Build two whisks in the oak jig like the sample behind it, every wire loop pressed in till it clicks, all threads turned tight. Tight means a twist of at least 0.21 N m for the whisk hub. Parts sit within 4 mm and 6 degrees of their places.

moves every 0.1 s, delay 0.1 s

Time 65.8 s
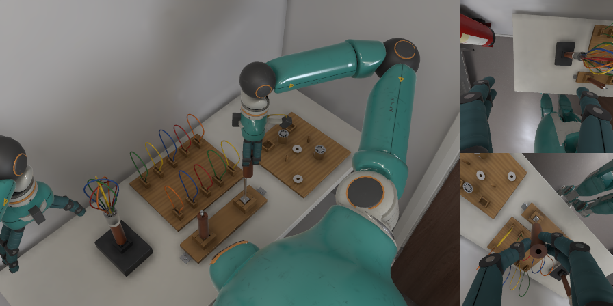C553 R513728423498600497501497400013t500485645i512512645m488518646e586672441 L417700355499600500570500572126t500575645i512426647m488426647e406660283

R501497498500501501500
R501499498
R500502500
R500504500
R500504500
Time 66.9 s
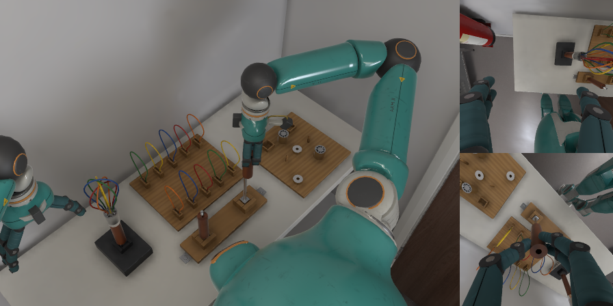C553 R513728422497600497500497400013t500485645i512512645m488518646e587672441 L417700354499600500570500572126t500575645i512426647m488426647e406659283

R500499500
R501498501499500501500
R501498502499500502500
R501500501500500502500
R500503500
R500504500
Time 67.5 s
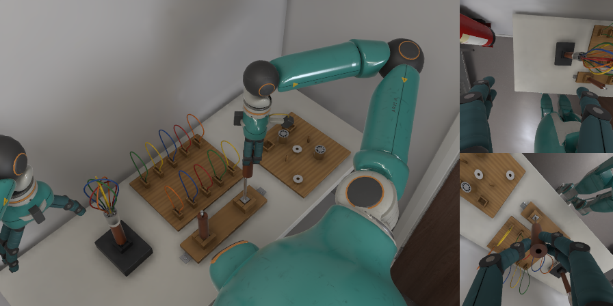C553 R513728423495600496500496400013t500485645i512512645m488518646e589672441 L417700355499600500570500572126t500575645i512426647m488426647e406659283

R500504500
R500505500
hold
R500505501
hold
Ri500497499
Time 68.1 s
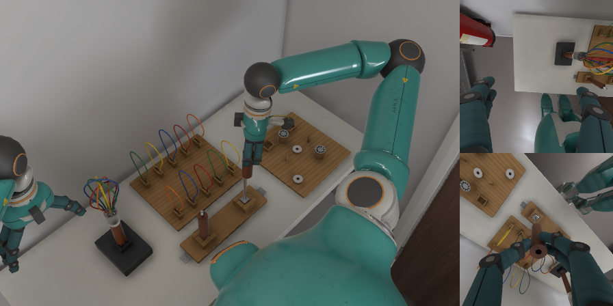C553 R513729423494600497500497400013t500485645i512511645m488518646e589672441 L417700354499600500570500572126t500575645i512426647m488426647e406659283

R501505500
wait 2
R500502500
R500500500
R499498500
R498498500
R498500500
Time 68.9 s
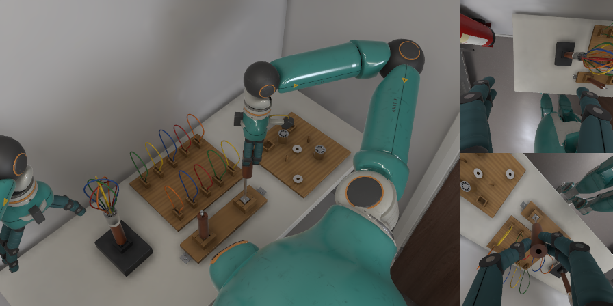C553 R512728423495600496500496400013t500485645i512512645m488518646e588672441 L417700355499600500570500572126t500575645i512426647m488426647e406659283

R499502500
R500503500
R500504500
R500504500
R500503500
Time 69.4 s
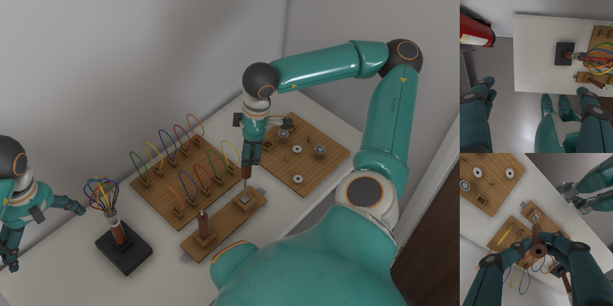C553 R512729423495600496500496400013t500485645i512512645m488518646e588672441 L417700355499600500570500572126t500575645i512426647m488426647e406659283

hold
R500501500
hold
hold
hold
R500512500
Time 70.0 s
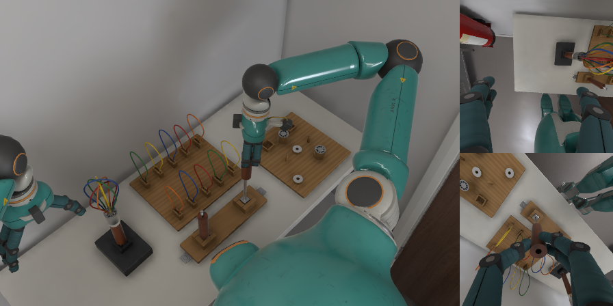C553 R512730423495600496500496400013t500485645i512512645m488518646e588673441 L417700355499600500570500572126t500575645i512426647m488426647e406659283

R500524500
R500532499
R500536499
R500537500
R500534500
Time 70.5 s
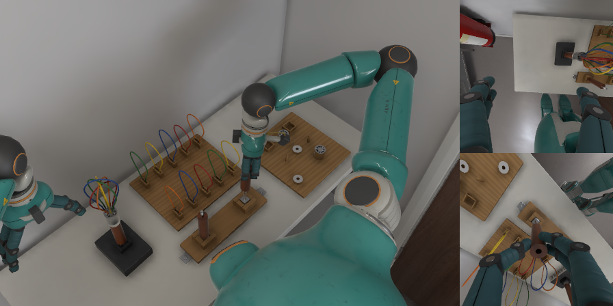C553 R512747423495600496500496400013t500485645i512512645m488518646e587679443 L417700355499600500570500572126t500575645i512426647m488426647e406659283

R500527500
R500520500500500501500
R500514500e498502500
R500509500
R500504500
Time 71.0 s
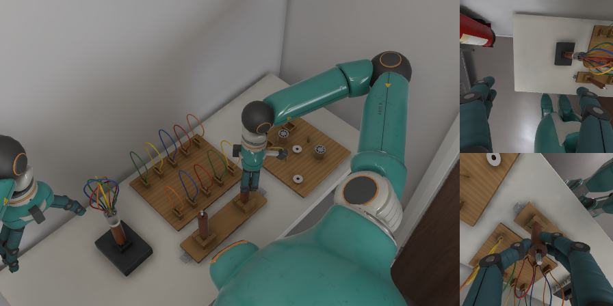C553 R512757423494600497500497400013t500485645i512512645m488518646e586683444 L417699354499600500570500572126t500575645i512426647m488426647e407659282

Ri500498500m500482493
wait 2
Rt500507497i500499499m500491497
Rt500500499i500500499m500499500
Rt500498500i500502500m500501500
Rt500497500i500503500m500502500
Rt500497500i500505500m500503499
Rt500492501i500511501m500508500
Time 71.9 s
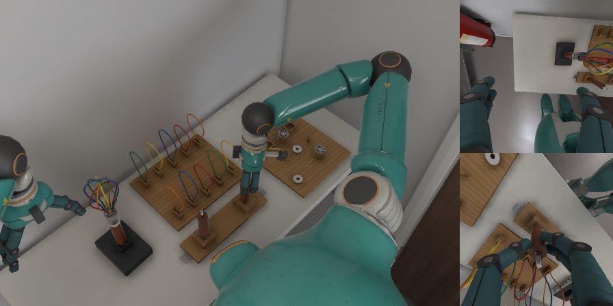C553 R512758423494600496500496400019t500481645i512515645m488521646e586683444 L417700355499600500570500572126t500575645i512426647m488426647e407659283

Rt500489500i500514501m500511500
Rm500506501
Rt500495500
hold
hold
Rt500499500
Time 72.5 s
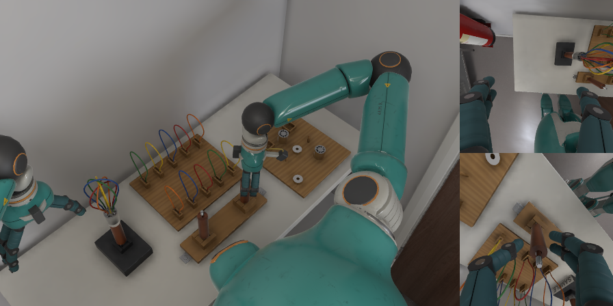C553 R512758423494600496500496400042t500470645i512528646m488529647e586683444 L417700355499600500570500572126t500575645i512426647m488426647e407659283

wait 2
R500494500
R500482500
R501470501
R503461502
R514467507500500499500
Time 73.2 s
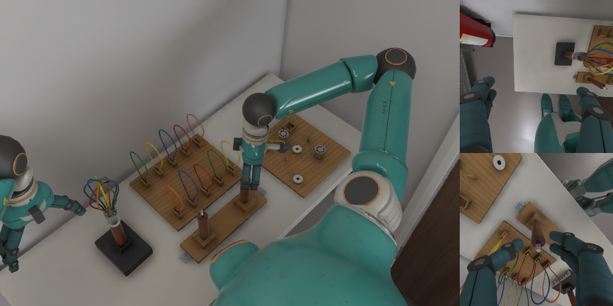C553 R513746423494600497500497400042t500470645i512528646m488529647e589678442 L417700355499600500570500572126t500575645i512426647m488426647e407659283

R530488515501500498500
R540509520
R539523520501500498500
R537530520
R535532519501500498500
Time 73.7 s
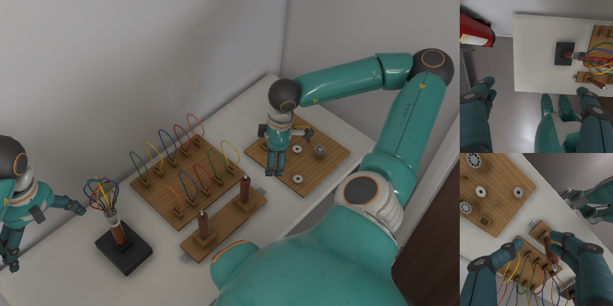C553 R531750433497600498500498400042t500470645i512528646m488529647e605673433 L417700355499600500570500572126t500575645i512426647m488426647e407659282

R534531518501500498500
R532529516501500498500
R528526514
R523521512501500499500
R516515509
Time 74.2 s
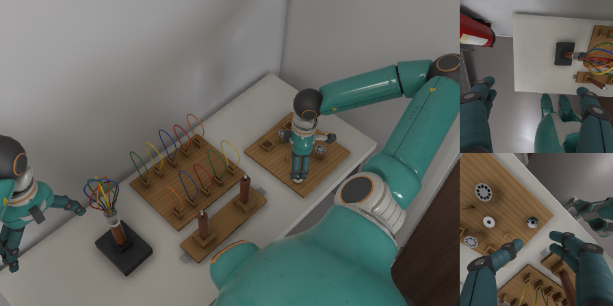C553 R548765441500600499500499400042t500470645i512528646m488529647e612671428 L417700355499600500570500572126t500575645i512426647m488426647e407659282

R510509506
R506505502
hold
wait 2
R499500501
hold
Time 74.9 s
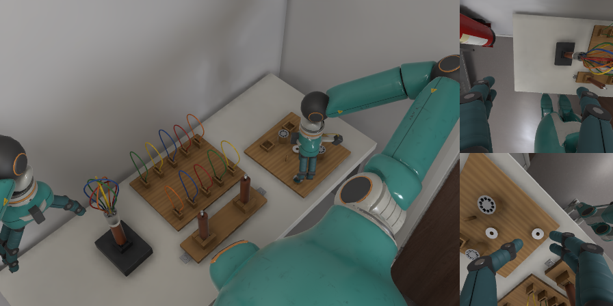C553 R551768442500600499500499400042t500470645i512528646m488529647e613671427 L417700355499600500570500572126t500575645i512426647m488426647e407659283

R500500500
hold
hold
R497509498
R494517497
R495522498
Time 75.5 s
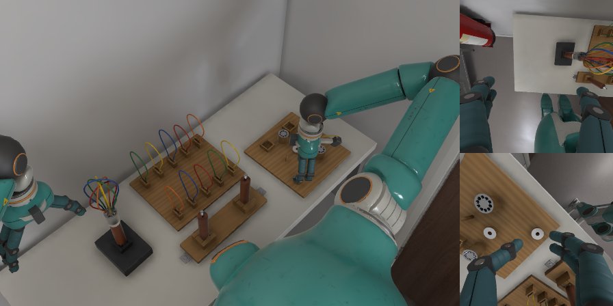C553 R549771442500600499500499400042t500470645i512528646m488529647e611673429 L417700354499600500570500572126t500575645i512426647m488426647e407659283

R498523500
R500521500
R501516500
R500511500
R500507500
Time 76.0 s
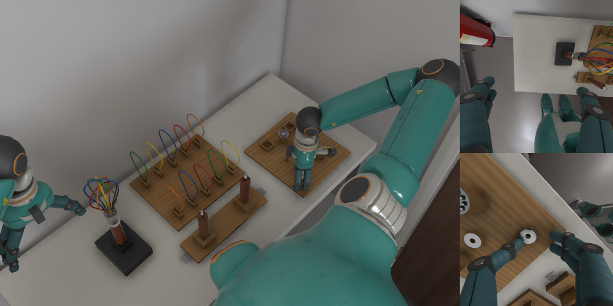C553 R549781442500600499500499400042t500470645i512528646m488529647e609678432 L417700355499600500570500572126t500575645i512426647m488426647e407659283

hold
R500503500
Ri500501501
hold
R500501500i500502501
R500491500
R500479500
